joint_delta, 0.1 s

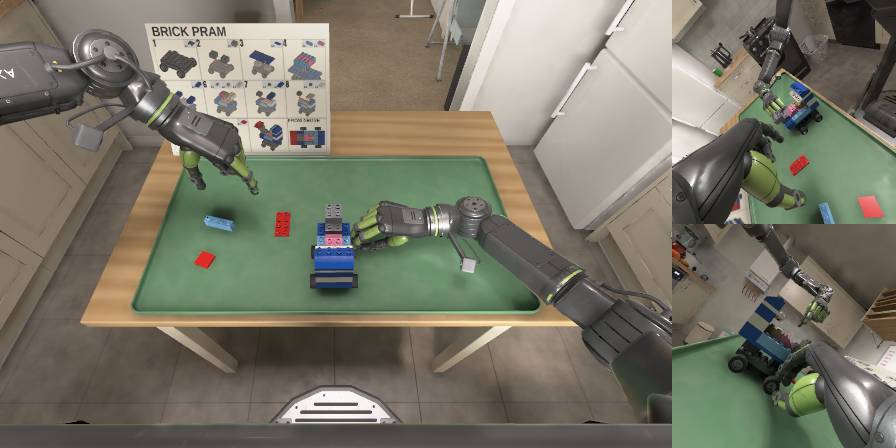R joints 33 34 -52 74 135 -62 -100, 434 -52 34, -2 70 -71, -3 71 70, 12, tips 15 33 125, 23 60 125, 7 60 125, -10 40 66, -21 39 59. L joints 107 51 -117 94 -44 59 108, 455 186 190, 1 -1 -100, 11 99 -1, 54, tips 15 0 124, 15 -94 126, 6 -43 74, -10 -40 66, -21 -39 60. Torso joints 457. Base. Head 0 55. Camera 94 1 595, 57 0 -82, 0 -100 0

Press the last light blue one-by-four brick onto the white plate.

R500499497497495502498496t500500499i499492497m499501500r500500500l500500500 L462492520369524598381501t500500500i500500500m500500500r500500500l500500500 B500500500 E501500
